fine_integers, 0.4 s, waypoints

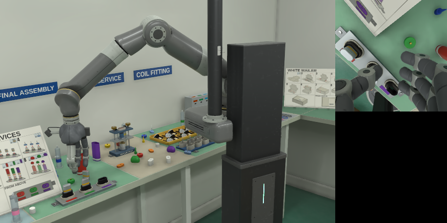R 207 625 903, 5 -2 -100, 90 -43 5, 30, tips 0 -28 176, 30 25 178, 0 25 178, -30 25 178. Base. Camera -1122 881 1434, 87 -43 -24, -45 -89 -3
20747,62451,90277,26210,16530,533,2961,0,-2758,17623,3034,2528,17843,0,2533,17840,-3034,2536,17819,0,0,0

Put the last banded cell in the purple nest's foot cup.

25742,58779,89275,29378,10659,121,2985,0,-2774,17618,3034,2566,17854,0,2546,17835,-3034,2500,17846,-3,0,0
